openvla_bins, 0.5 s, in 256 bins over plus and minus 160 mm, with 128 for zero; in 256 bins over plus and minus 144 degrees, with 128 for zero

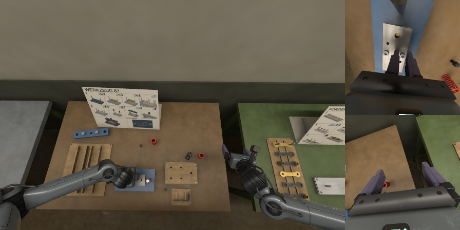R 301 169 702, 10 -30 95, 99 14 -6, 94. L -218 348 822, 0 36 93, 1 -93 36, 19. Base. Head 0 69. Camera 951, 0 -36 -93

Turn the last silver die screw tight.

128 128 128 128 128 128 255 128 128 128 128 109 79 53 128 128 128 128 128
